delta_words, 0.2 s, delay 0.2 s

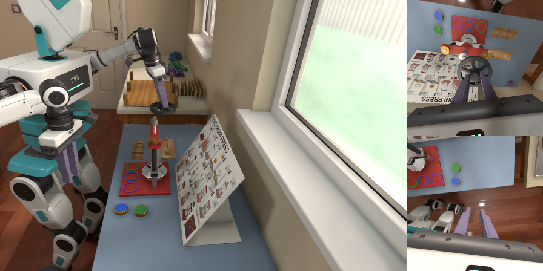R -352 519 615, 0 100 0, -10 0 -100, 29. L -126 420 990, 23 97 10, -41 0 91, 30. Base. Camera 786, 4 49 87, 100 -9 0

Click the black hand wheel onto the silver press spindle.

R right 0 L left 12 down 3 near 18 tipaway 0 close 30 B500500500
